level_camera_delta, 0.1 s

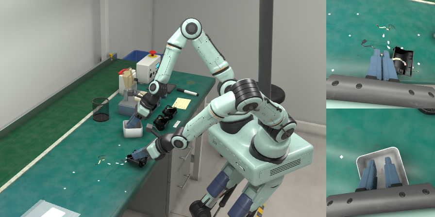R -113 968 1779, -55 84 -2, -4 0 100, 20. L -67 923 1452, -74 57 35, 43 0 90, 6. Camera 1774, 2 44 90, 100 -4 0

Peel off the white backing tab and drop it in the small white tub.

R500500500 L500500500500500500499
